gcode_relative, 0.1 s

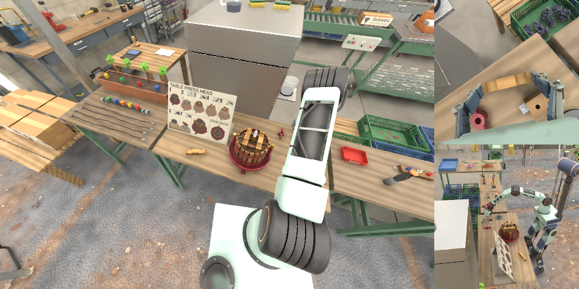R 655 -318 827, 35 -22 -91, -54 -84 0, 113. Base. Camera -9 145 1540, 56 8 -82, 14 -99 0

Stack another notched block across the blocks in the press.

G91 G1 X-5.9 Y12.4 Z18.8 A-0.1 B0.4 C0.8 S103.5
